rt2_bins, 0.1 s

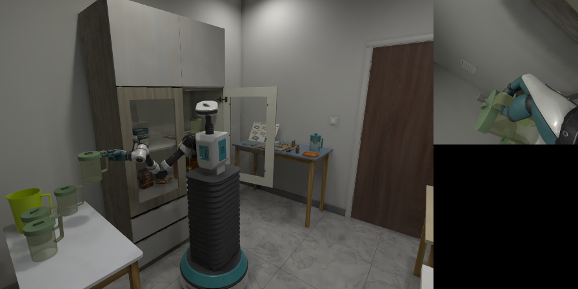R 600 -406 1186, 98 -18 8, -18 -98 0, 9, tips 13 32 124, 23 52 124, 6 61 126, -10 42 56, -22 42 51. Base. Camera 1295 974 1558, -79 -57 -23, -58 81 -1

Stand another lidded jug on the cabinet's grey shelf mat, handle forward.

0 124 135 144 129 127 123 255 128 128 128 128 128 128 128 128 128 128 128 128 128 128 128 128 128 128
